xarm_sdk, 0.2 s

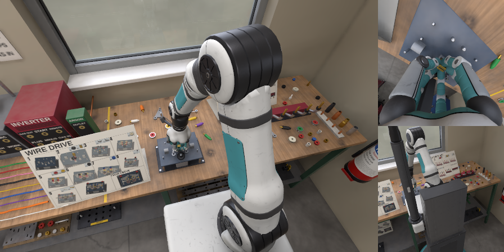R 456 117 959, -3 7 -100, -29 -96 -6, 14, tips 0 -14 147, 12 -4 146, 10 13 146, -8 11 146, -12 -4 147. Base. Camera 14 171 1701, 59 -14 -80, -23 -97 0
arm.set_servo_cartesian([455.8, 116.6, 959.4, -176.7, 2.8, -16.6])
arm.set_gripper_position(74)
arm.move_thumb(0.0, -14.1, 146.8)
arm.move_index(11.9, -4.3, 146.1)
arm.move_middle(10.0, 13.4, 146.1)
arm.move_ring(-8.0, 11.2, 146.1)
arm.move_little(-11.9, -3.9, 147.1)
base.move(0.0, 0.0, 0.0)

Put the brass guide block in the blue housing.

arm.set_servo_cartesian([455.6, 116.8, 954.5, -176.7, 2.7, -16.6])
arm.set_gripper_position(1)
arm.move_thumb(1.0, -6.0, 142.7)
arm.move_index(-0.9, -2.1, 138.2)
arm.move_middle(2.3, 3.6, 139.4)
arm.move_ring(-1.9, 9.1, 143.3)
arm.move_little(-0.9, -5.7, 142.0)
